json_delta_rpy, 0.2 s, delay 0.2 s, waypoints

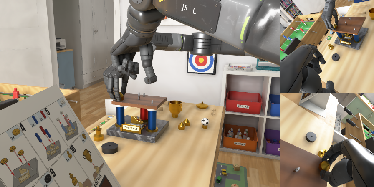R 630 -294 884, 0 -1 -100, 56 83 -1, 17, tips 14 31 124, 24 63 125, 6 62 124, -10 40 62, -21 39 56. L 569 25 1000, -12 -7 -99, -49 87 0, 28, tips 16 -17 107, 16 -76 108, 6 -44 74, -10 -40 66, -21 -39 60. Base. Camera 596 604 1125, -4 -97 -25, -100 5 0

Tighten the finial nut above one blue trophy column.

{"right": {"position": {"x": 0.0, "y": 1.9, "z": 1.1}, "rotation": {"roll": 0.4, "pitch": -0.5, "yaw": -41.9}, "grip": 0.01, "thumb": {"thumb_x": 4.5, "thumb_y": 25.8, "thumb_z": -9.9}, "index": {"index_x": -1.7, "index_y": -13.7, "index_z": -4.1}, "middle": {"middle_x": -0.8, "middle_y": -10.2, "middle_z": -4.1}, "ring": {"ring_x": 0.1, "ring_y": 0.0, "ring_z": -4.0}, "little": {"little_x": 0.3, "little_y": 0.6, "little_z": -3.3}}, "left": {"position": {"x": 0.2, "y": 1.4, "z": 0.2}, "thumb": {"thumb_x": 0.0, "thumb_y": 0.7, "thumb_z": 0.0}, "index": {"index_x": -0.1, "index_y": 0.1, "index_z": 0.0}, "middle": {"middle_x": 0.0, "middle_y": 0.0, "middle_z": 0.1}, "ring": {"ring_x": 0.0, "ring_y": 0.1, "ring_z": -0.1}, "little": {"little_x": 0.2, "little_y": 0.0, "little_z": 0.0}}, "base": {"forward": -0.1, "left": 0.0, "turn_left": 0.0}}
